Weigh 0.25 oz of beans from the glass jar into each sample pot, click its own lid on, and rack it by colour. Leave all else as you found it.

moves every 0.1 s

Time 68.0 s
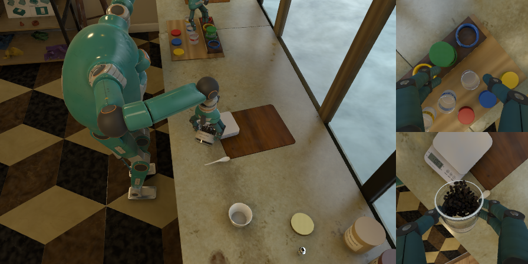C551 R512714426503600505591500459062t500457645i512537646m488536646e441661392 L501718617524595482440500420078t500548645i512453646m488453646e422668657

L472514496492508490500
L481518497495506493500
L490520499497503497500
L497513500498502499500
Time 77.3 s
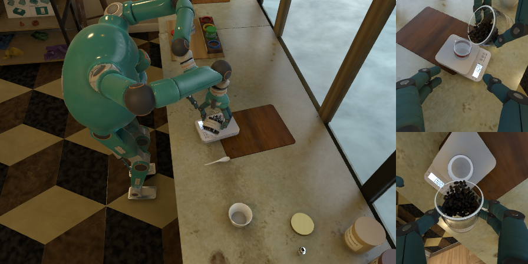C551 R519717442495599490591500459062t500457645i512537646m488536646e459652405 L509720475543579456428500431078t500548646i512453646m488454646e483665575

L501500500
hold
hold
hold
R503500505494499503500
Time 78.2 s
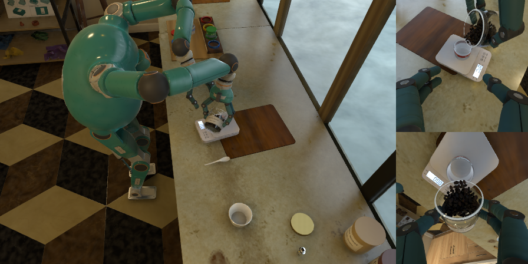C551 R521717445486595471592501460062t500457645i512537646m488536646e470649416 L509720475543579456428500431078t500548646i512453646m488454646e483665575

R502498504486500507500
R503498505486500507500
R503498505487500506500
R502499503492500503500
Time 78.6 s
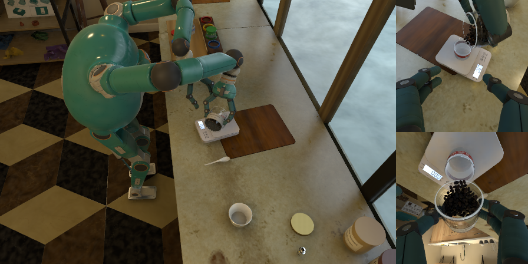C551 R522716447477585453591502460062t500457645i512537646m488536646e478648428 L509720475543579456428500431078t500548646i512453646m488454646e483665575

R501499502495500502500
R503496506484500509500e520502537
R506495511474500513500e529508556
R502499505494500503500e506501513
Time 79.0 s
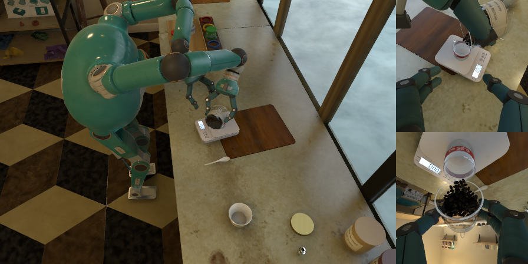C551 R523715449469569435591503459062t500457645i512537646m488536646e485649442 L509720474543579456428500431078t500548646i512453646m488454646e483665574

R496503494517500491500
R497500494505500497500 L498500497500500500500
R502496505483500508500
R503500506496500503500 L502501503
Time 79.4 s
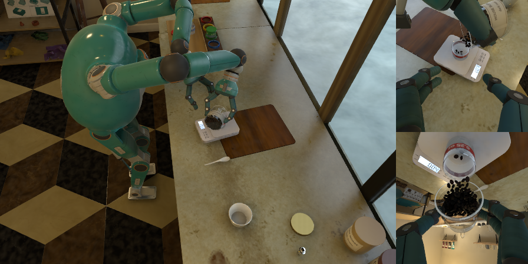C551 R522715448469569435591503459062t500457645i512537646m488536646e485650442 L508720473543579456428500431078t500548646i512453646m488454646e482665574

R498503496520499491500
R494501489521500489500
R495501493
hold
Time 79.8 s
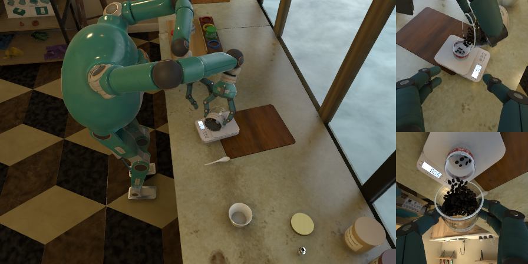C551 R521716446476584451591502459062t500457645i512537646m488536646e479648429 L508720474543579456428500431078t500548646i512453646m488454646e482665575

hold
R501499501
hold
R498499498
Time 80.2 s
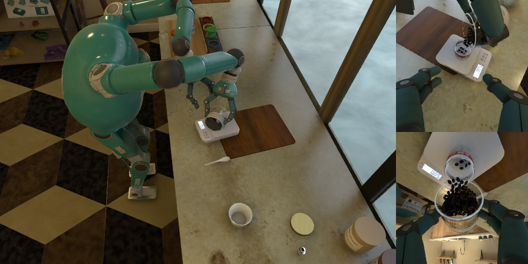C551 R522716447476584451591502460062t500457645i512537646m488536646e479648429 L509720475543579455428500431078t500548646i512453646m488454646e483665575

R499499499
hold
hold
hold
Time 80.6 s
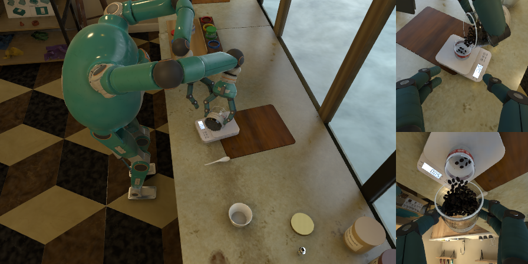C551 R522716446476584451591502459062t500457645i512537646m488536646e479648429 L509720475542579455428500431078t500548646i512453646m488454646e483665575

R503496506483500509500e520502537
R506494512471500514500e532508561
R503498507492500504500e510502519
R497502494517500492500e481492466
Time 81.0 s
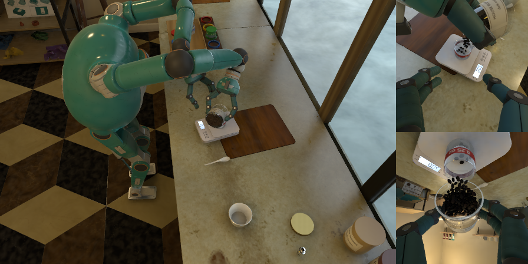C551 R523715449469569435591503459062t500457645i512537646m488536646e485649441 L510720475542579455428500431078t500548646i512453646m488454646e483666575

R497499494505500498500
R502497505483500508500
R503501506495500502500
R498504496519500490500
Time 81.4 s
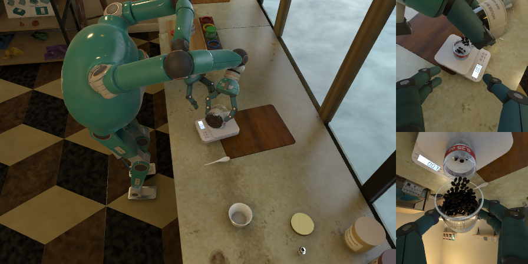C551 R523715449469569435591503459062t500457645i512537646m488536646e485649441 L510720475542579455428500431078t500548646i512453646m488454646e483666575

R493501489521500490500
R495500493509500496500
hold
hold
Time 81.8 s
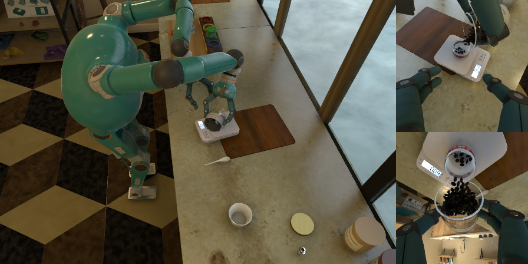C551 R521716446475583450591503459062t500457645i512537646m488536646e479648430 L509720474543579456428500431078t500548646i512453646m488454646e483666575

hold
hold
hold
hold
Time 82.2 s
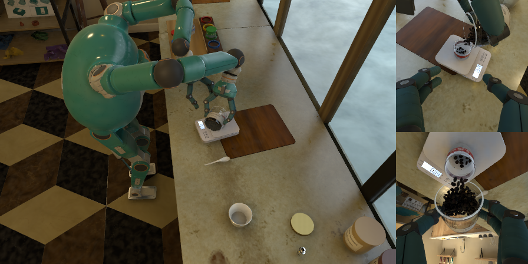C551 R522716446475583450591503459062t500457645i512537646m488536646e479648430 L509720474543579455428500431078t500548646i512453646m488454646e483666575

R500500501
hold
R501499502495500502500
R504496507481500509500
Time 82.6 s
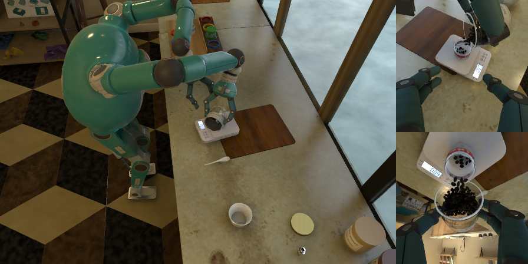C551 R522716447474581447591503459062t500457645i512537646m488536646e480648432 L509720474543579455428500431078t500548646i512453646m488454646e483666575

R506495510476500512500e526507552
R501499503499500501500
R496502494516500492500
R498499497499500500500
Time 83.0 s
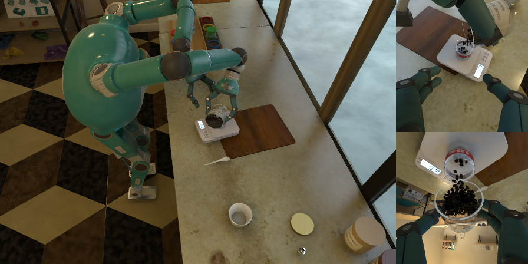C551 R522715448472576442591503459062t500457645i512537646m488536646e482648436 L510720475543579455428500431078t500548646i512453646m488454646e483665575

R503497505484500508500
R502501504501499500500
R497503494520500489500
R494501490518500490500
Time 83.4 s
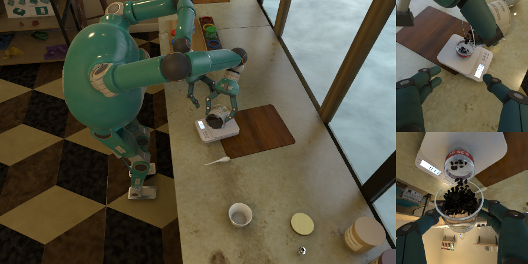C551 R523715448473578443591502459062t500457645i512537646m488536646e481648434 L510720476542579455428500431078t500548646i512453646m488454646e483665575

hold
hold
hold
R500499501
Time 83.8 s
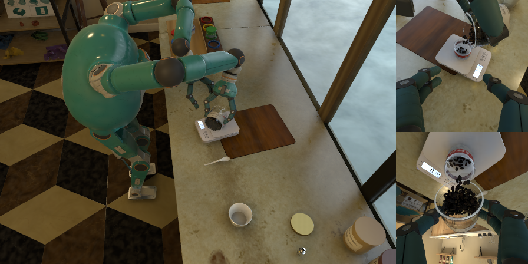C551 R522716447475582448592502460062t500457645i512537646m488536646e479648431 L510720475542579455428500431078t500548646i512453646m488454646e483666575

hold
hold
hold
hold
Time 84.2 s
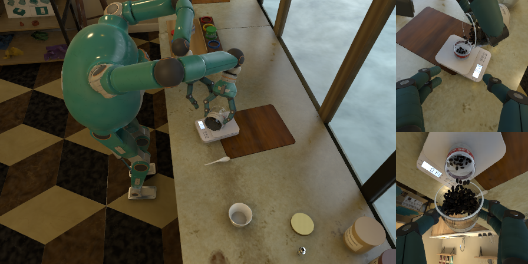C551 R522716447475582448592502460062t500457645i512537646m488536646e479648431 L509720475543579455428500431078t500548646i512453646m488454646e483665575

R500500500
hold
R502498505488500506500
R506495512472500514500e531510560
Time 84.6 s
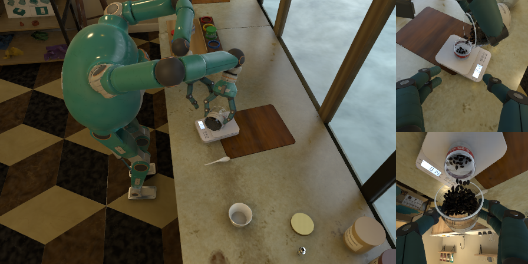C551 R522715447473578443591502459062t500457645i512537646m488536646e482648434 L509720474543579456428500431078t500548646i512453646m488454646e483665575

R505497509485500508500e517504536
R498502497514500493500
R493501488523500488500
hold
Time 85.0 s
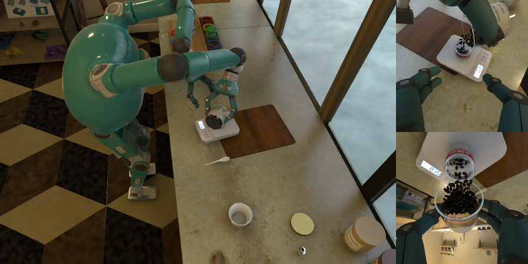C551 R522715447474579445591502460062t500457645i512537646m488536646e481647434 L509720475543579455428500431078t500548646i512453646m488454646e483665575

R500501500503500499500
hold
hold
hold
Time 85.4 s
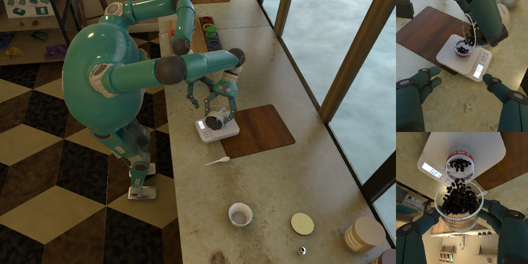C551 R522716447474581447592503460062t500457645i512537646m488536646e480647432 L510720475542579455428500431078t500548646i512453646m488454646e483666575

hold
hold
R500500501
R501498503494500503500
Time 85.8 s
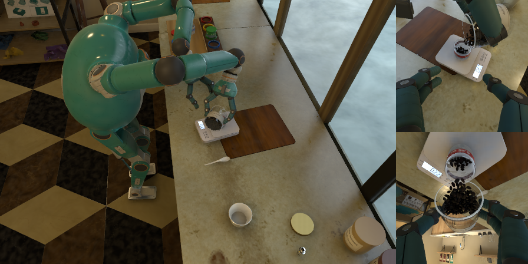C551 R522716447474581447591503460062t500457645i512537646m488536646e480647432 L509720475542579455428500431078t500548646i512453646m488454646e483665575

R504495507482500509500
R504497507484500508500
R500501500504500498500
R495502492517500491500
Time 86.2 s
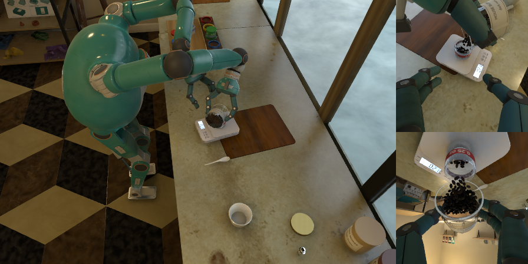C551 R523715449470573438591503459062t500457645i512537646m488536646e484649439 L510720475542579455428500431078t500548646i512453646m488454646e483666575

R495501493512500493500
hold
hold
hold
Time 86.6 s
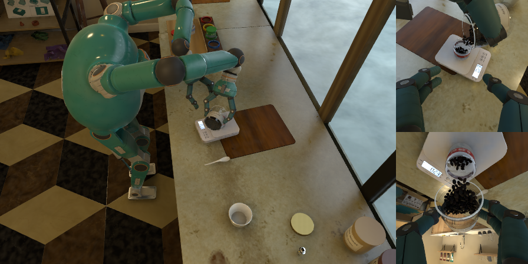C551 R522716447474580446591502460062t500457645i512537646m488536646e480647432 L509720475542579455428500431078t500548646i512453646m488454646e483665575

hold
hold
R500500500
hold
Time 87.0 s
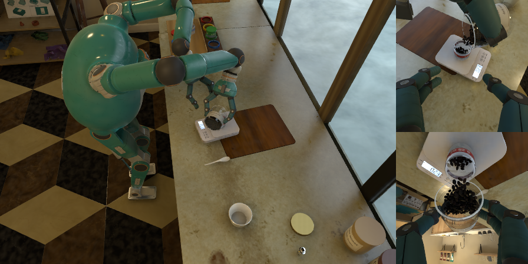C551 R522716447474580446591502460062t500457645i512537646m488536646e480647432 L509720474543579455428500431078t500548646i512453646m488454646e483665575

hold
hold
hold
R502498504490500505500
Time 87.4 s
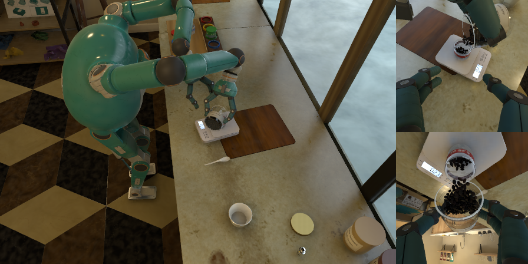C551 R522715447474579445591502459062t500457645i512537646m488536646e480648433 L509720474543579455428500431078t500548646i512453646m488454646e483665575

R504496507483500509500e519504538
R502499504496500503500
R497502496512500494500
R495501492513500493500
